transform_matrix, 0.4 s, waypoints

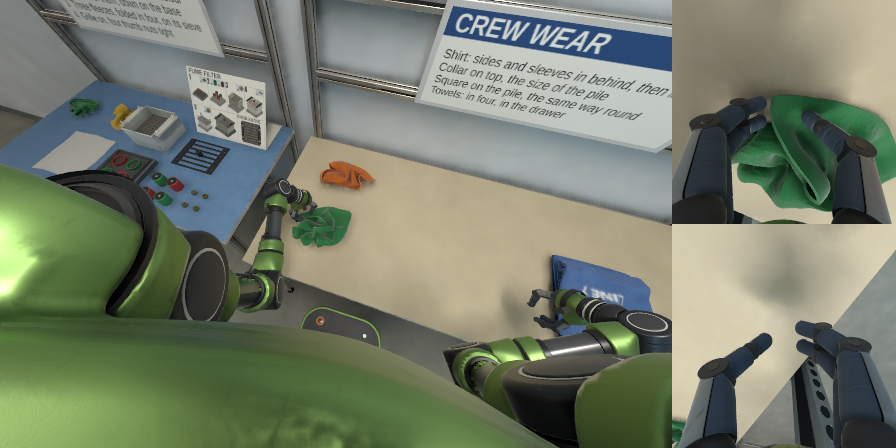R 347 -553 953, 0 0 -100, -85 -53 0, 26, tips 0 -22 146, 12 21 147, -12 21 146. L 517 296 822, -1 0 -100, 69 -72 0, 38, tips 0 28 145, 12 -27 147, -12 -27 147. Base. Head 17 63. Camera 93 18 1690, 43 13 -89, 30 -96 0
right matrix: 0.529 -0.849 0.003 0.347 -0.849 -0.529 -0.001 -0.553 0.002 -0.002 -1.000 0.953; gripper: 0.026; thumb: 0.000 -0.022 0.146; index: 0.012 0.021 0.147; middle: -0.012 0.021 0.146
left matrix: 0.724 0.689 -0.006 0.517 0.689 -0.724 0.000 0.296 -0.004 -0.004 -1.000 0.822; gripper: 0.038; thumb: 0.000 0.028 0.145; index: 0.012 -0.027 0.147; middle: -0.012 -0.027 0.147
base: 0.000 0.000 0.000
head: 0.300 1.098

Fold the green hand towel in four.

right matrix: 0.529 -0.849 0.003 0.347 -0.849 -0.529 -0.002 -0.553 0.004 -0.002 -1.000 0.953; gripper: 0.025; index: 0.012 0.021 0.146
left matrix: 0.725 0.689 -0.005 0.517 0.689 -0.725 0.001 0.297 -0.003 -0.004 -1.000 0.819
